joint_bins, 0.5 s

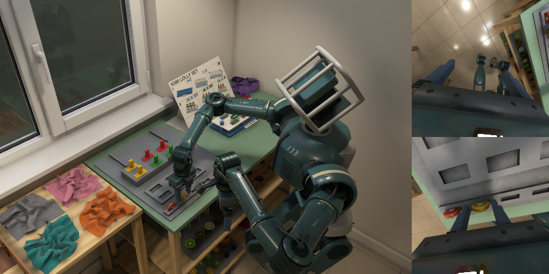R joints 90 23 -103 86 -88 77 107, 495 -84 46, -1 0 -100, -71 -70 0, 49. L joints 105 54 -81 120 109 -104 69, 363 205 249, 0 0 -100, 0 -100 0, 110. Torso joints 372. Base. Camera 485 976 1136, -6 -80 -60, -100 7 0

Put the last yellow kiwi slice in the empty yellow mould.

125 128 126 128 124 124 129 97 128 128 128 128 128 128 128 255 128 128 128 128
